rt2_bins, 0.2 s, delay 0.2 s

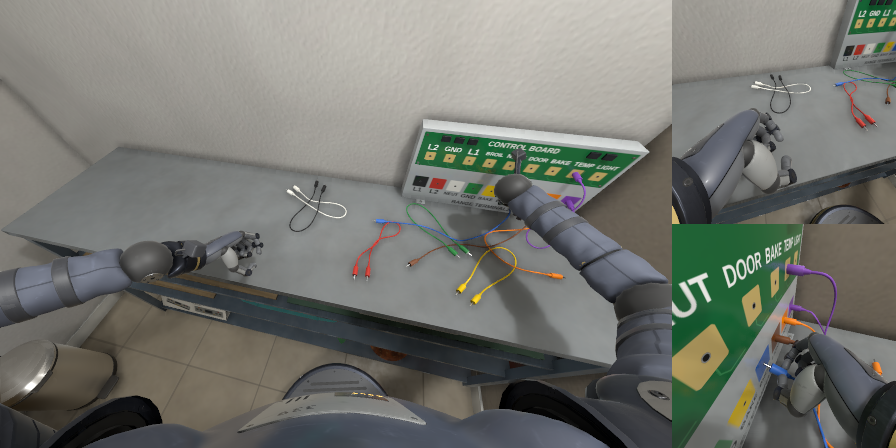R 602 -572 64, 53 -14 -84, -25 -97 0, 1, tips 18 35 107, 19 57 109, 6 45 62, -10 43 56, -22 42 51. L 411 182 90, -10 -56 -82, -98 18 0, 13, tips 17 -27 107, 17 -67 107, 7 -44 74, -10 -40 66, -22 -39 60. Base. Head -2 52. Camera 125 -2 595, 62 -2 -79, -3 -100 0

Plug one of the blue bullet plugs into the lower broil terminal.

0 128 128 130 128 128 128 255 129 128 128 128 128 128 128 128 128 128 128 128 128 128 128 128 128 128 128 128 128 219 128 128 128 128 128 128 128 128 128 128 128 128 128 128 128 128 128 128 128 128
